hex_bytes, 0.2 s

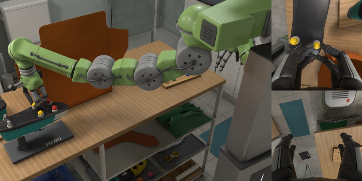R 518 869 1439, 0 100 0, -88 0 -47, 126, tips 18 -74 147, 18 74 147, -18 74 147, -18 -74 147. L -397 797 1007, 5 100 5, -73 0 69, 13, tips 19 14 146, 18 -15 146, -18 -8 143, -18 5 143. Base. Camera 982, 1 59 81, 100 -1 0

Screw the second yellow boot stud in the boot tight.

8008008008008008000008008008008008008008008008008008008008167A0809865802D94FF7800800800800800800800800800800800800800800800
